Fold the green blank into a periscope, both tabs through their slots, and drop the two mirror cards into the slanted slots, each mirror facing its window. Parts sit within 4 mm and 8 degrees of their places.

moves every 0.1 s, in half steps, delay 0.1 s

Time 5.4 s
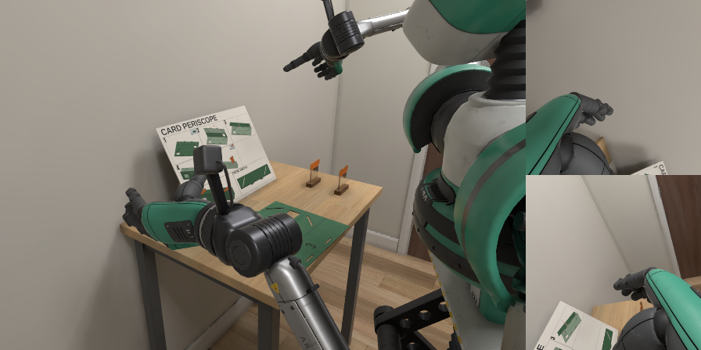C522 R522526484436548560569501572096t515488623i521606624m504606625r487607622l472604602e608496474 L462558371479492597592464517096t515512623i521394624m504394625r487393622l472396602e545607284

hold
Rt507504501i500503499m500501500
Rt537527501i501509496m500509499r500504499
Rt558557487i503525486m500522495r499513495l497504497
Rt552582467i505531479m500539482r497528485l494509493
Rt512589453i505531475m500536479r495531480l490516486
Rt487564463i503517483l491516485
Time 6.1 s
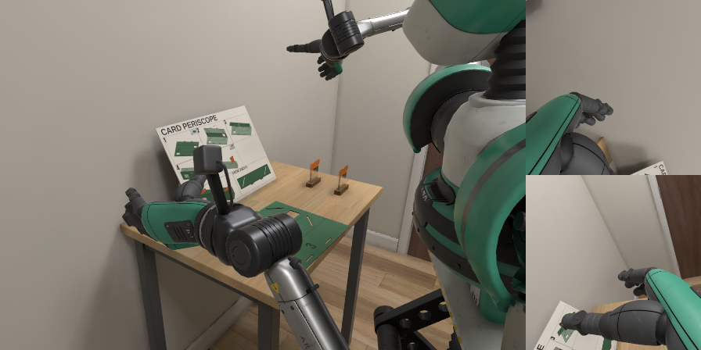C522 R522526484436548560569501572075t573538613i524627613m504629620r486620617l470606601e608496474 L462558371479492597592464517096t515512623i521394624m504394625r487393622l472396602e545607284

Ri501504495m501508493r498510491l494508492
Rt489510495i500499501m501500500l497503496
Rt496503499i499480512m500488509r500496503l499500499
Rt501498501i497458511m500463516r502477513l501492504
Rt504495503i497447502m500446509r503453513l504473508
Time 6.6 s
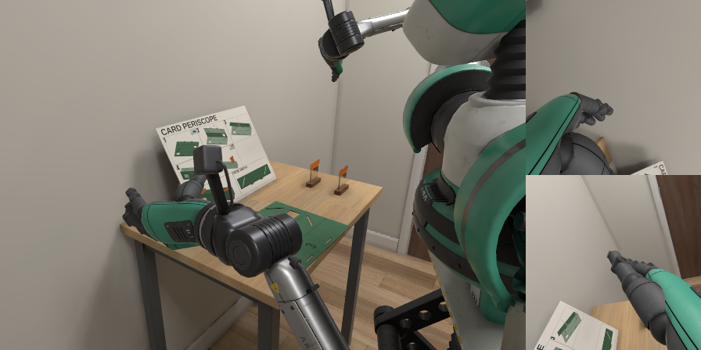C522 R522526484436548560569501572027t561601576i526637605m505648607r483642601l462617592e608496474 L462558371479492597592464517096t515512623i521394624m504394625r487393622l472396602e545607284

Ri498461493m500452500r503450504l506458502
Rm500468492r502461495l505464495
Ri500494496
Rr501492496
Rt501499501r500497497l500496499
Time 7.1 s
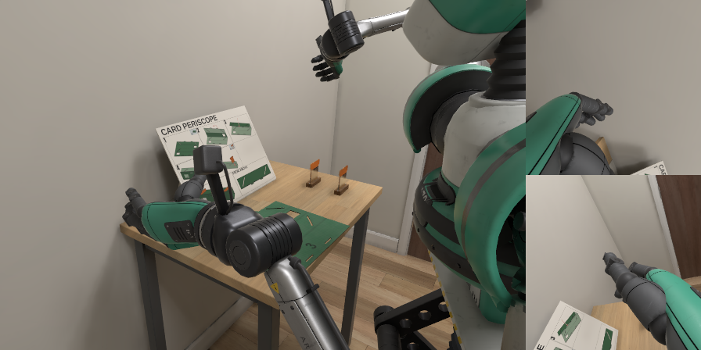C522 R522526484436548560569501572000t564596579i523582606m504586612r486582609l468572594e608496474 L462558371479492597592464517096t515512623i521394624m504394625r487393622l472396602e545607284

Rt504488507r500498498l501494503
Rt503488507l502494503
Rt513481508l502494503
Rt528461507l502494503
Rt527460506l501494503
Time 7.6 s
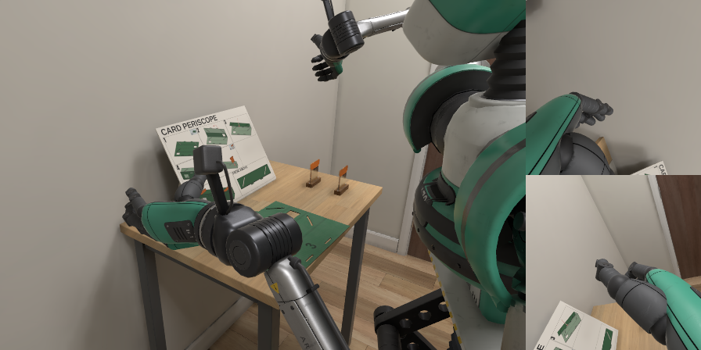C522 R522526484436548560569501572000t569584587i523581605m504584612r487578606l470565596e608496474 L462558371479492597592464517096t515512623i521394624m504394625r487393622l472396602e545607284

Rt521456503l501494502
Rt511455499l500497503
Rt504456498l500500503
Rt498458497l500502503
Rt492459495l500504503
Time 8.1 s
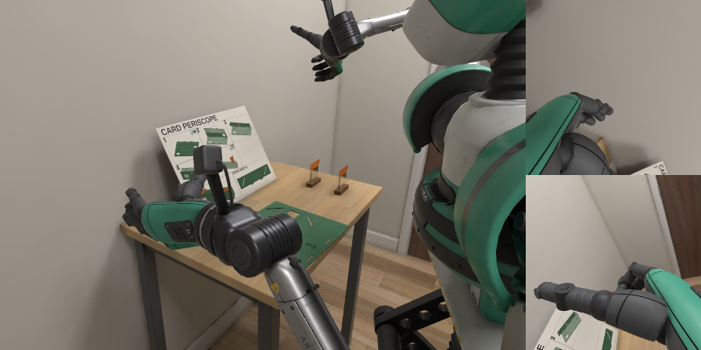C522 R522526484436548560569501572048t600519592i523581605m504584612r487578606l471559601e608496474 L462558371479492597592464517096t515512623i521394624m504394625r487393622l472396602e545607284

Rt492469495l500504503
Rt491479498l500504503
Rt488489505l500504502
Rt485494509l500504502 Lm500502500
Rt483494510l500504502 Li498500500m500519499r500511501l500502501
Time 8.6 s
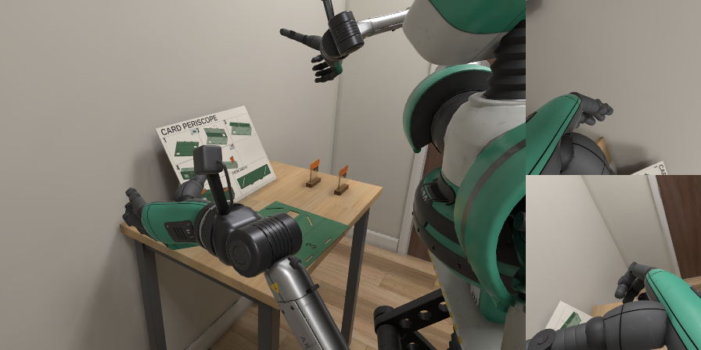C522 R522526484436548560569501572092t588476590i523581605m504584612r487578606l470564605e608496474 L462558371479492597592464517096t515512623i521394624m504394625r487393622l472396602e545607284

Rt480494510l499503502 Li496500500m500544485r500542494l502524507
Rt476496511l499503502 Li495500500m502556462r502564467l506554496
Rt479497508l499504501 Lm502543456r503553448l507562468
Rt485498505l498504501 Li498500500m502519468r502525453l504539454
Rl499504501 Lm501505486r501504475l502513462
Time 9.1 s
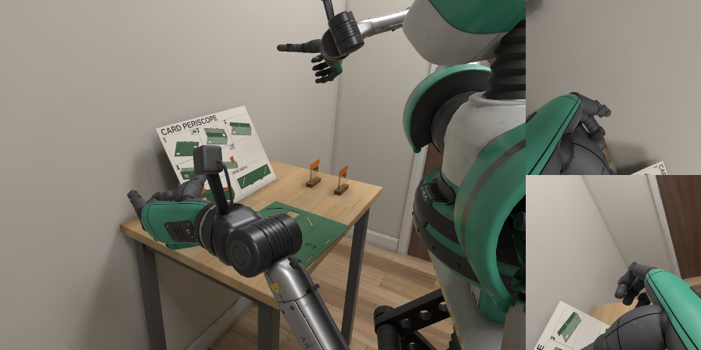C522 R522526484436548560569501572096t556469607i523581605m504584612r487578606l469570608e608496474 L462558371479492597592464517073t515512623i516395624m505452592r489456593l477449599e545607284

Rl499504501 Lm500501494l500499483
Rl499504501 Lm500500495r500499497
R503492499l500504501e504488495 L500492500r500500498e505502513
R503478499l500504500e509466484 L503476499r500500499l501500499e515496537
R504460500l500504500e511442479 L503458499e520484550
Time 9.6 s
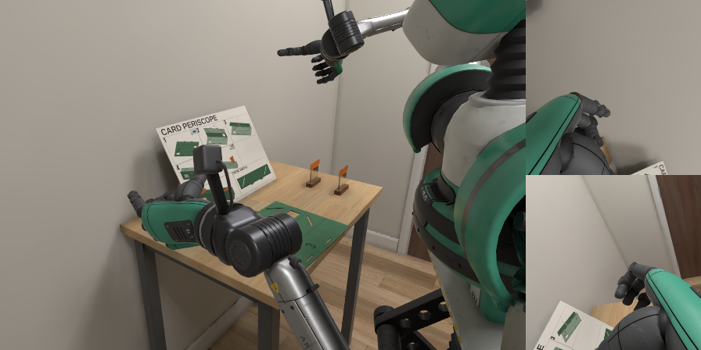C522 R522526484436548560569501572096t549468609i523581605m504584612r487578606l467577610e608496474 L462558371479492597592464517072t515512623i516395624m506456575r490460567l478461561e545607285

R504450500l500505500e510432476 L503448499e519472552
R503446499l501503500e509432480 L502446501e515466550
R498454499l501503500e503436482 L500454500500500500500e517466547
R496464500l501504500e500438485 L496466500e523466538
R495484502e497450488 L496484500e525474533
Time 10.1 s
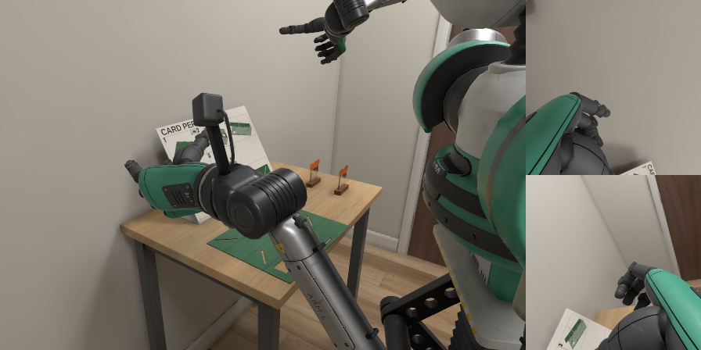C522 R523513484436548560569501572096t549468609i523581605m504584612r487578606l468583610e611479468 L463545371479491598592465516072t515512623i516395624m506456574r490460566l479461560e549600298

R497496501l500504499 L497498501e517490522
Rl500505498 Le506500511
Rl499505498
Rl500502500
Rl500499501
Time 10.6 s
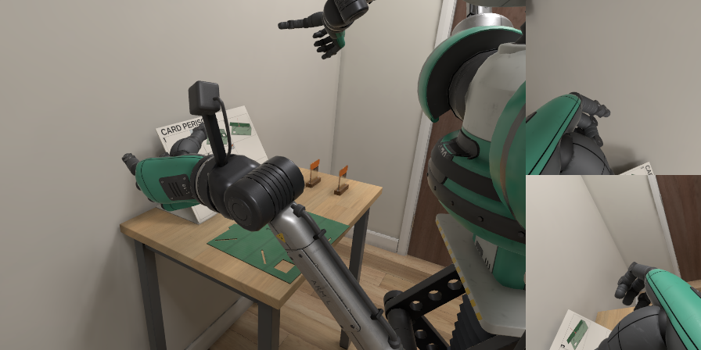C522 R522512484436548560569501572096t549468609i523581605m504584612r487578606l468590608e610473467 L462543371479492598592465516072t515512623i516395624m506456574r490460566l479461560e552597303

Rl500499500 B499497494
Rl500503499 B497488481
B494477463
Rl500502499 B491467448
Rl500500499 B489463440
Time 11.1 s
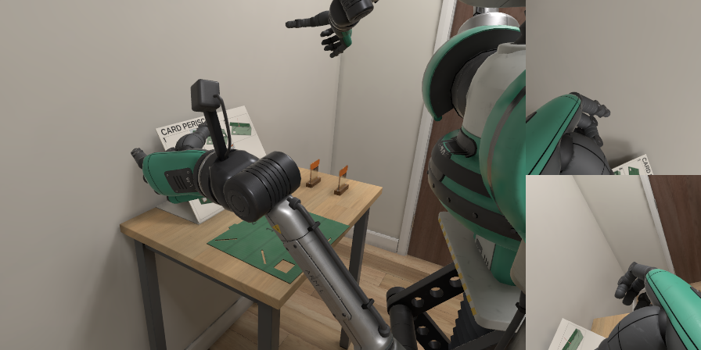C522 R530511490440548564573500568096t549468609i523581605m504584612r487578606l467593608e618473470 L464544381485491598593464511072t515512623i516395624m506456574r490460566l479461560e551597309

B489463440
Rl500499500 B490468447
Rl500496502 B493476461
Rl501495502 B496488480
Rl500498501
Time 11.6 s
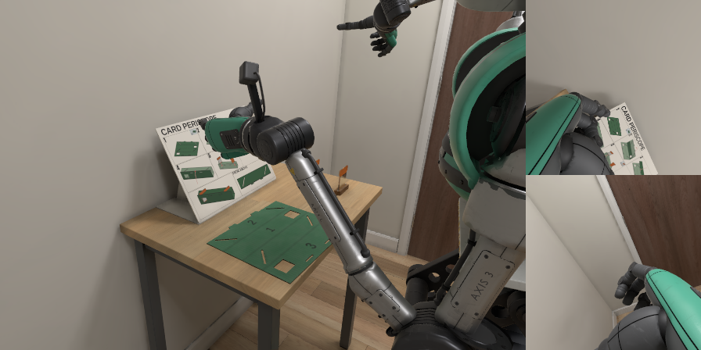C522 R568512517453548574585501553096t549468609i523581605m504584612r487578606l468592608e647473477 L481543422504492600593465493072t515512623i516395624m506456574r490460566l479461560e551597333

Rl500501500
hold
Rl500502499
Rl500503499
hold
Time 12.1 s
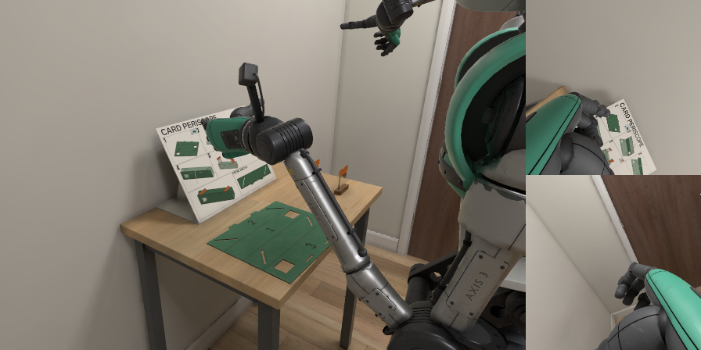C522 R568511516454548574585500552096t549468609i523581605m504584612r487578606l468591609e649473477 L481543423505491600593465492072t515512623i516395624m506456574r490460566l479461560e551597334

Rl500501500
Rl500500499
hold
Rl500501499
Rl500497501
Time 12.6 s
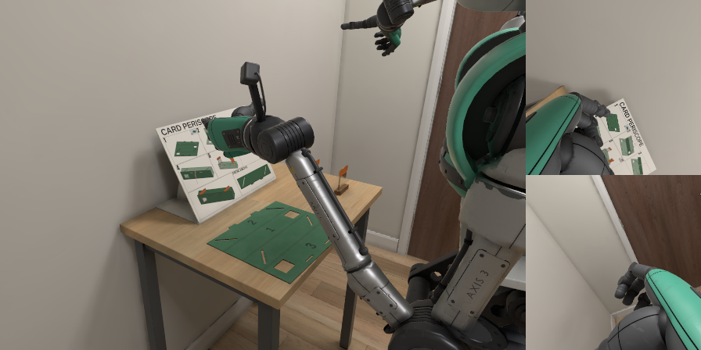C522 R568511516454548574585501552096t549468609i523581605m504584612r487578606l468592607e649473477 L481543423505491600593465492072t515512623i516395624m506456574r490460566l479461560e551597334

R500506500497500501500l501495502
R498516499489498504500l501496502
R494532499480498507500e507510509
R490548498470496509500l500501500e507512509
R486562492461496514500l499503499e511520516
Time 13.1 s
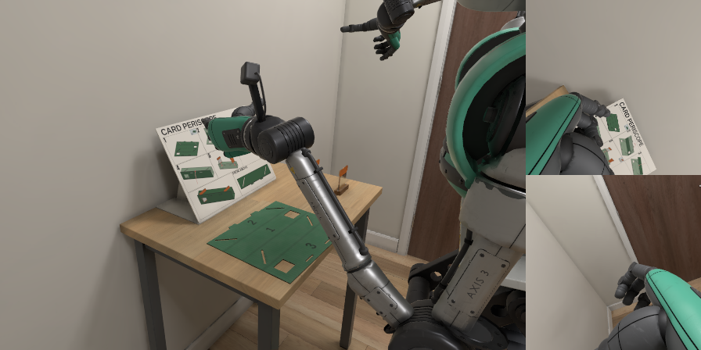C522 R568515516452552570585507553096t549468609i523581605m504584612r487578606l468589609e650474479 L482543423505491600593465492072t515512623i516395624m506456574r490460566l479461560e551597334

R481572483452494521500e515530522
R473580471441494525500e515536526
R464582456433496530500e513540530
R455580442426496536500e514548532
R444570428419498541500e514554534
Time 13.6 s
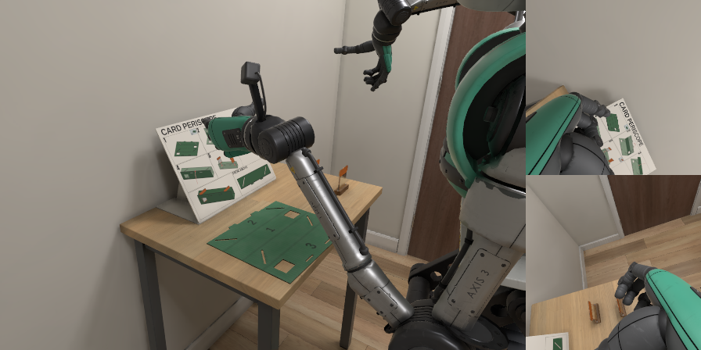C522 R561535509438568539577546544096t549468609i523581605m504584612r487578606l467592608e652482485 L482543423505491600593465492072t515512623i516395624m506456574r490460566l479461560e551597334

R432554414411502549500e513562536
R423530406404508552500e510568537
R416500407398514556500e504574537
R412472416395520557500e502580536
R410448435391528556500e496584535
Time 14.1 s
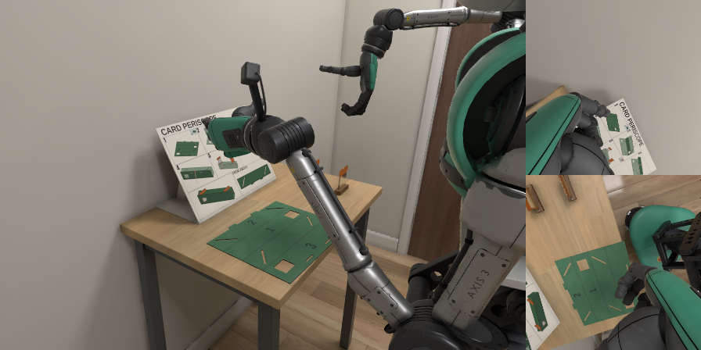C522 R542546484412547494547586481096t549468609i523581605m504584612r487578606l467592608e655497494 L482543423505492600593465492072t515512623i516395624m506456574r490460566l479461560e551597334

R410434461386536551500e490586533
R414428493383542545500e478590530
R416438527379548537500
R422460554380554525500
R426496571381556510500
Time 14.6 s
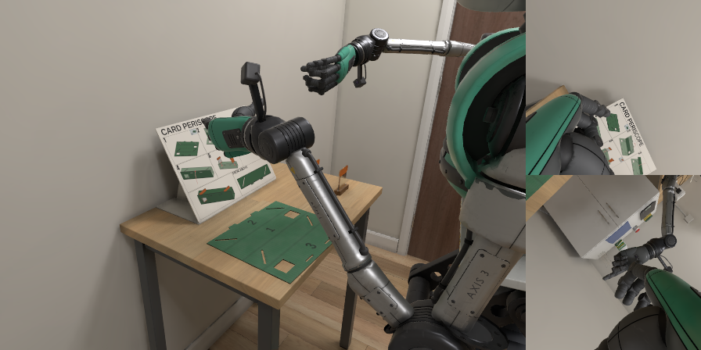C522 R519528477400502506495530405096t549468609i523581605m504584612r487578606l467592608e651520502 L482543423505491600593465492072t515512623i516395624m506456574r490460566l479461560e551597334

R430538572382554495500
R435580561384552481500e444580509
R440616537390548468500
R449654507394542452500
R461660479405536448500
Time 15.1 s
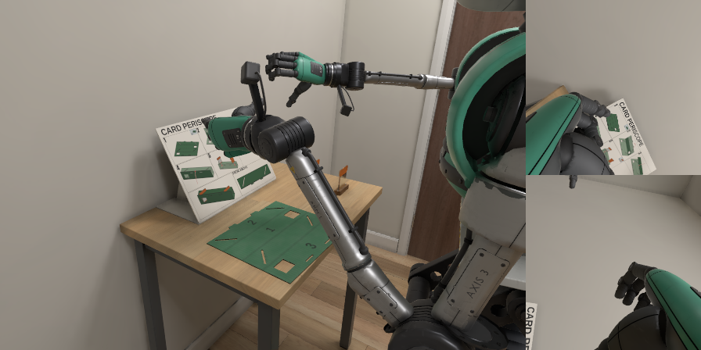C522 R502542494415538536448443437096t549468609i523581605m504584612r487578606l467592608e639541505 L482543423505492600593465492072t515512623i516395624m506456574r490460566l479461560e551597334

R474644469424534448500
R485630463441534449500
R495618456452532449500e439546485
R505606448460528450500e441536485
R511592444466524453500e444530484
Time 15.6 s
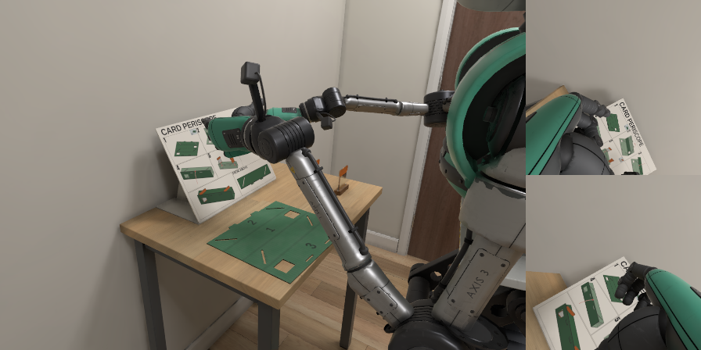C522 R497581485456589514410456497096t549468609i523581605m504584612r487578606l467592608e622556502 L482543423505492600593465492072t515512623i516395624m506456574r490460566l479461560e551597334

R517580440471520455500e447526482
R517562451482518460500
R514540482500514465500
R510522507510510472500
R506512516514508478500e468508488
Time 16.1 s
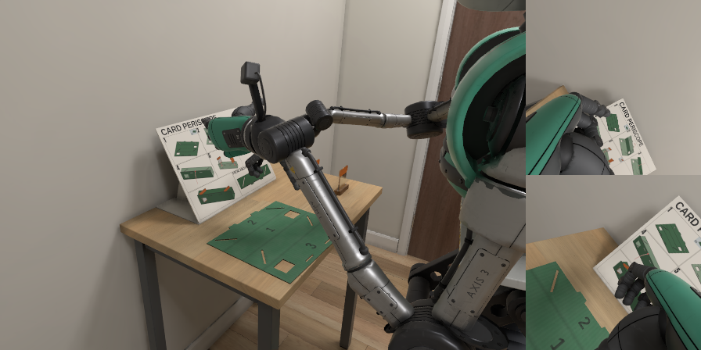C522 R502601472494600501402494520096t549468609i523581605m504584612r487578606l467592608e609563497 L482543423505491600593465492072t515512623i516395624m506456574r490460566l479461560e551597334

R505508513512508481500e472510488
R507504509509506484500e478506491
R506500507507504488500
R503500503505502493500
hold
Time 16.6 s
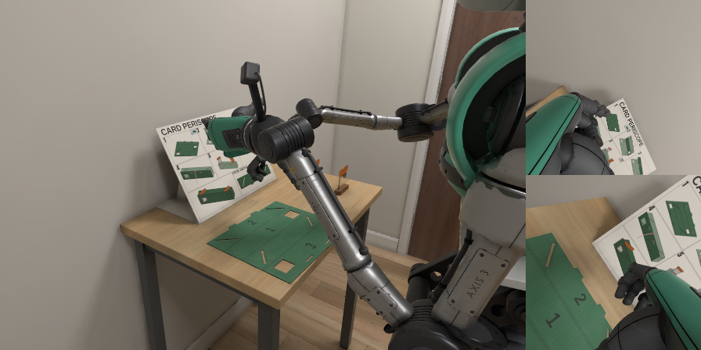C522 R504603476511599510404508525096t549468609i523581605m504584612r487578606l467592608e603564495 L482543423505491600593465492072t515512623i516395624m506456574r490460566l479461560e551597334

hold
L502504501498502504500
L509522499492514518500t500494501i499505501e487492444
L516544498488526534500t500489501i499511501e479482408
L519556495484532543500t500488501i500511501
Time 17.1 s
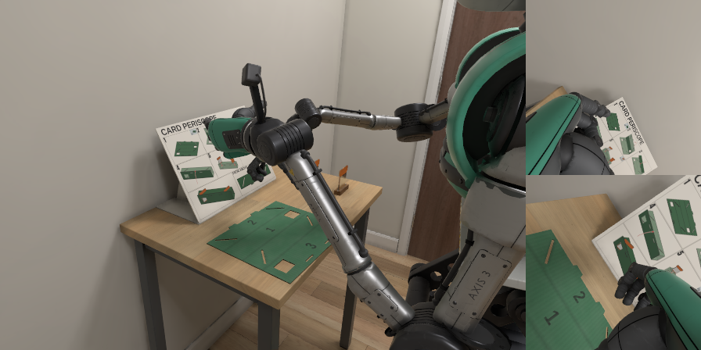C522 R504603476512599511404508526096t549468609i523581605m504584612r487578606l467592608e602564495 L483545423509494599595470490070t515511623i515396624m506456574r490460566l479461560e550596330

R501500498 L521558496483532545500t500489499i500512496
L523558497483532545500t500490494i500513488
L522556499483532545500t500488487i501514483
L524556500482532547500t500489484i501511487e470466454
L524554500482532547500t501490487i501503493e475476472
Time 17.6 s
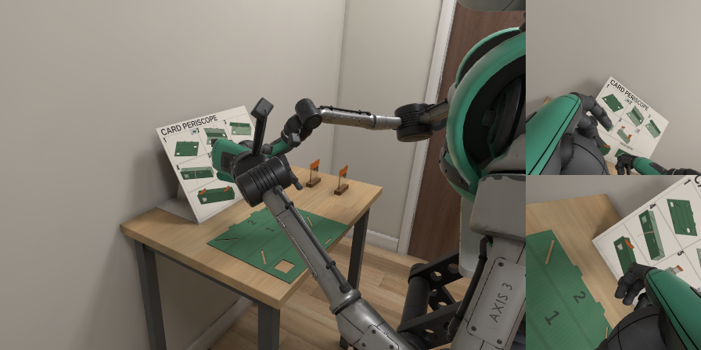C522 R505603476512599511404508526096t549468609i523581605m504584612r487578606l467592608e602564495 L489561422534518592593504465039t515492619i515419614m506456574r490460566l479461560e543587307

L525554498483534545500t500495493i500503498e480484487
L525554498483534545500t500497498
L524554500483532545500t500498500
L524554500482532547500t501493499i501506499m500500498r500499498l500500498
L527554498482532547500t500498500i500502500m500500499r500500499l500500499
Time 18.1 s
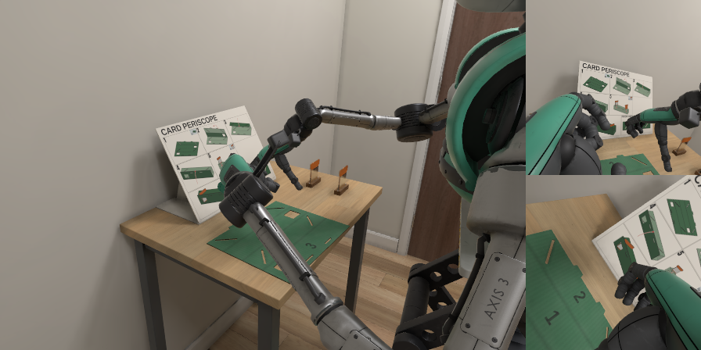C522 R504603476512599511404508526096t549468609i523581605m504584612r487578606l467592608e602564495 L495576421545548575572531437026t516482607i516425607m506456574r490460566l479461560e538583304

L527554498483532545500t501494499i501506499m500500498r500500498l500500498
L526554500483532545500t500502500i500498500m500500501r500500501l500500501
L528554501483532545500
L529554499483532545500
L529556499483532545500i500498501
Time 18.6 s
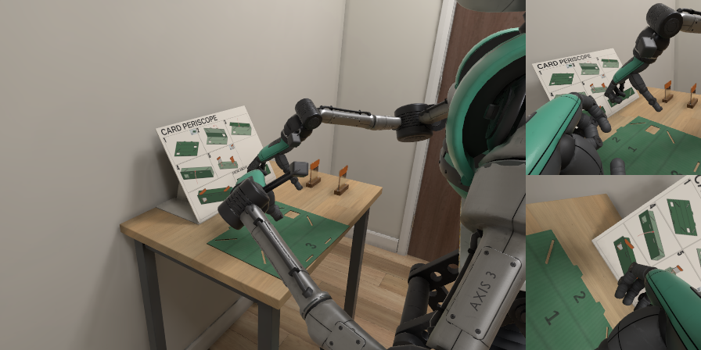C522 R505603476512599511404508526096t549468609i523581605m504584612r487578606l467592608e602564495 L502592421538576552535541416022t517479606i517427607m506456574r490460566l479461559e534582305

L529556499483532545500
L529556499483532545500
L529556499483532545500
L529550499486530544500
L518532499491518527500
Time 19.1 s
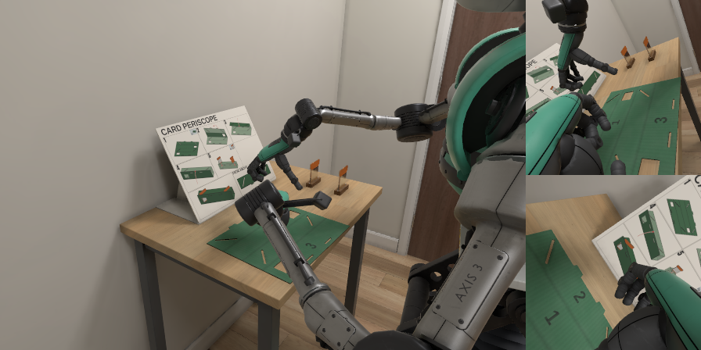C522 R505603476512599511404508526096t549468609i523581605m504584612r487578606l467592608e602564495 L509608420514594530492532405024t517480606i517426608m506456574r490460566l479461560e531580307

L507510499496506509500
hold
hold
R469520487499502493500 L494516504494512504500
R437540475496502485500 L489534506487522505500
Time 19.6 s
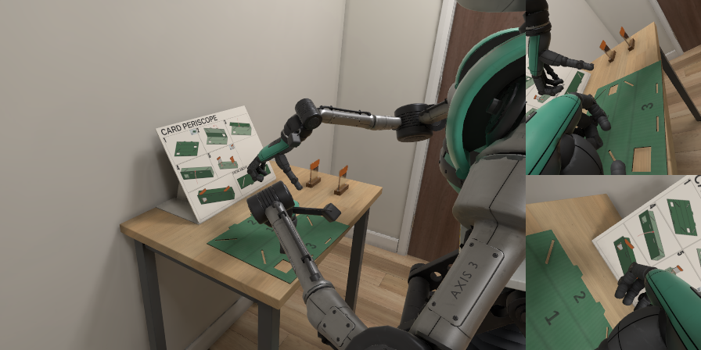C522 R504603476512599511404508526096t549468609i523581605m504584612r487578606l467592608e602564495 L511612419505597525481526405024t517480606i517426608m506456574r490460566l479461560e530580307

R420550468495502481500 L483542508482528505500
R420550468495502481500 L483544508482528505500
R421548466495502482500 L486548507483528508500
R423546467494502484500 L489554506483526508500
R430544470496502485500 L491560505487522505500
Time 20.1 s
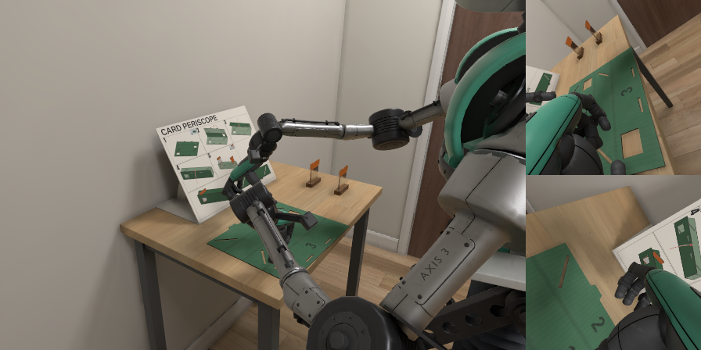C522 R486615468528596506407525527096t549468609i523581605m504584612r487578606l467592608e579565481 L508623421504599511458511410024t517480606i517426608m506456574r490460566l479461560e524580318

R437540475497502488500 L492564503491516505500
R450532479498500490500 L495554502494510504500
R475516487 L497528501
hold
L502500501
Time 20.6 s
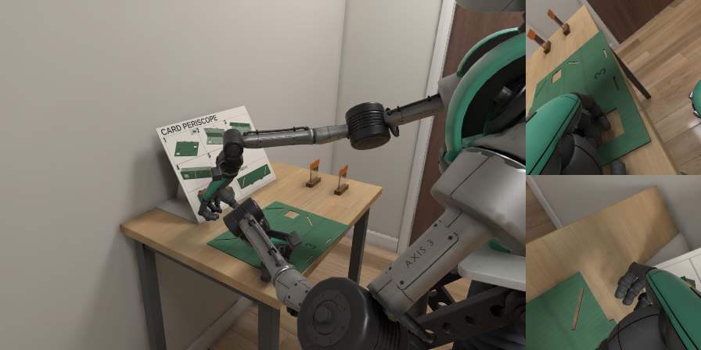C522 R473624462539592503411537527096t549468609i523581605m504584612r487578606l467592608e560558461 L506637421502600502446503416024t517480606i517426608m506456574r490460566l479461560e523582326

L502500501500500500500
R498500499
hold
hold
hold
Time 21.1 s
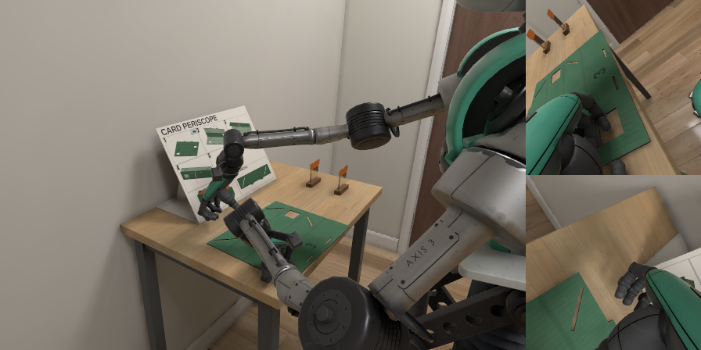C522 R473624462538593503410536527096t549468609i523581605m504584612r487578606l467592608e561558461 L506637421502600502446503416024t517480606i517426608m506456574r490460566l479461560e523582326

hold
R502498501
hold
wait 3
L501500498
L499502497501500498500
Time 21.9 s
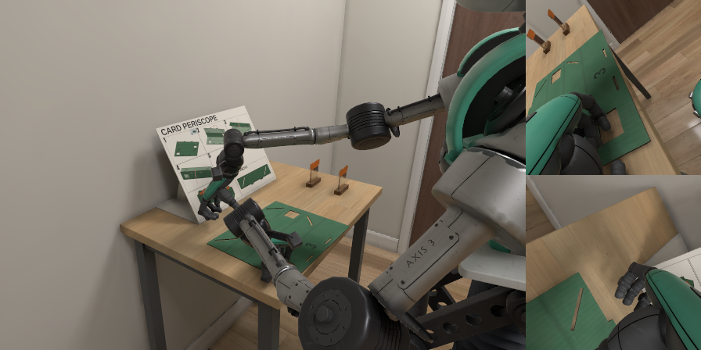C522 R473624462538593503410536527096t549468609i523581605m504584612r487578606l467592608e561558462 L506637421502600502447503416024t517480606i517426608m506456574r490460566l479461560e523582326

L498504499
L500504500
L502502501
L502502501
L502504501
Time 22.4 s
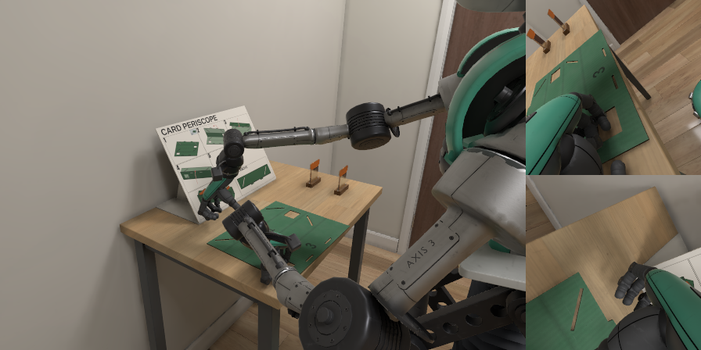C522 R473624462538593503410536527096t549468609i523581605m504584612r487578606l467592608e561558462 L506638421502600503447503416024t517480606i517426608m506456574r490460566l479461560e523582326

hold
hold
Li500502500
Lt500496500i500505500
L500502500
Li500505500
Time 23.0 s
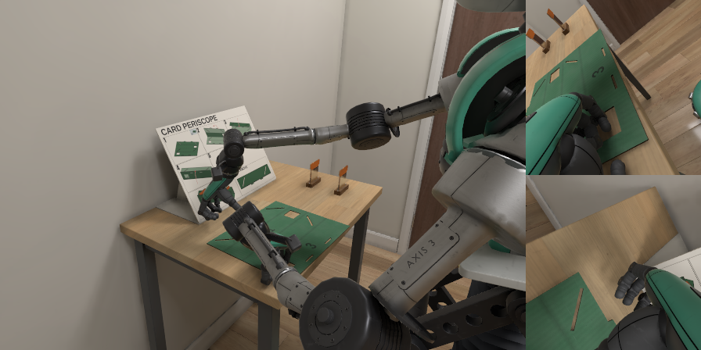C522 R473624462538593503410536527096t549468609i523581605m504584612r487578606l467592608e561558462 L506638421502600503447503416021t516479606i517429608m506456574r490460566l479461560e523582327

L500504500t501497500i501505500
Li501505500
Lt501497500i501505500
L501502498t500497501i500505501
Lt500497501i500504501
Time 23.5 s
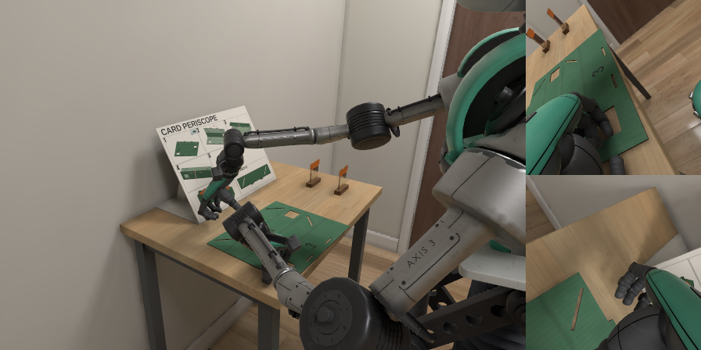C522 R473624462538593503410536527096t549468609i523581605m504584612r487578606l467592608e561558462 L506638421502600503447503416014t517475606i518436607m506456574r490460566l479461560e523582327

Lt500496500i500505500
Lt501496500i501505500
Lt500500499i500502499
Lt501497499i501504498m500500499r500500499l500500499
Lt501496498i501505497m500500497r500500497l501500497
L500502500t501495498i501506497
Lt500495498i501507497m500500497r500500497
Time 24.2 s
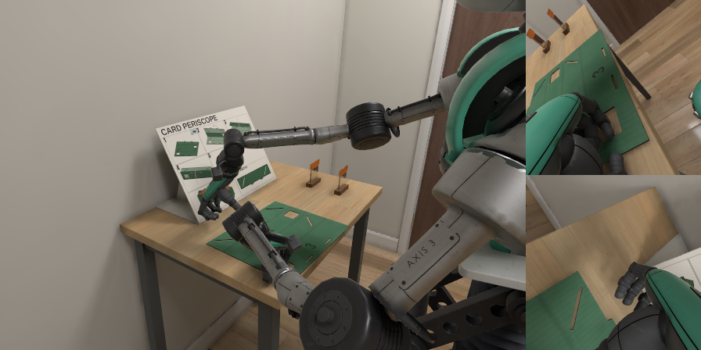C522 R473623462538593503410536527096t549468609i523581605m504584612r487578606l467592608e561558462 L506638421502600503447504416010t517472607i518437608m506456572r490460564l479461558e523582327

Li501508497m500500497r500500497l500500498
Lm500500497l500500498
hold
L500498500m500500497r500500497l501499498
L500488500494500504500
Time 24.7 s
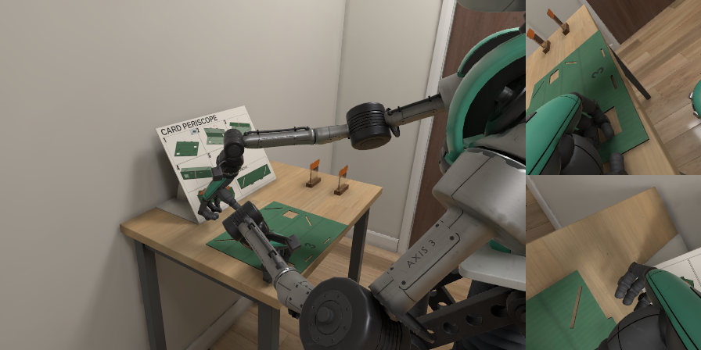C522 R473623462538593503410536527096t549468609i523581605m504584612r487578606l467592608e561558462 L506638421502600503447503416010t518471607i518437608m506456568r490460561l479461555e523582327

L502476501488502508500i501508496m500500497l500499498
L503464503486502512500t500495497m500500497r500499498l500500498
L503460503484502511500
L501462503484500511500m500499498l500499498
L501462503484500511500r499499499
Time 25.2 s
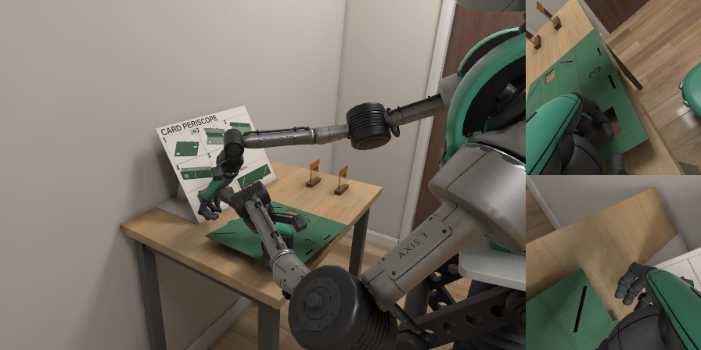C522 R473623462538593503410536527096t549468609i523581605m504584612r487578606l467592608e561558462 L506631421495600491445490417010t518471607i518437608m506456564r490459558l479460552e520580328

L501474503488500508500
hold
L500498500r500499499
hold
R500500500
R498516499
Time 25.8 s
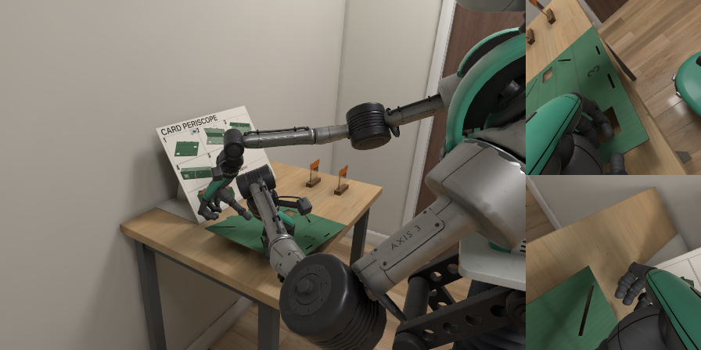C522 R473624462538593503410536527096t549468609i523581605m504584612r487578606l467592608e561558462 L506627421491598485446482418010t518472607i518437608m506455563r490458556l478458551e518578331

R493536495500496500500
R499542493
R506532492
R516518489
R524504484
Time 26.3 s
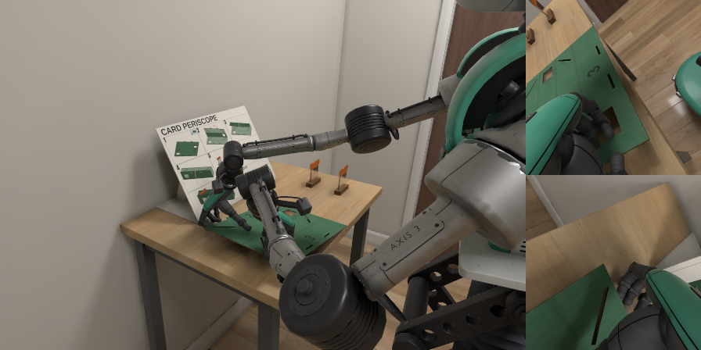C522 R473631461538592504410536525096t549468609i523581605m504584612r487578606l467592608e560559458 L506627421491598485446482418010t518472607i518437608m506455563r490458556l478458551e518578331

R529500482 L503504499503500499500
R528498481 L501510498505500498500
R518498488 L499524497509500493500
R507500494 L497538497516500489500
L497544497516500489500
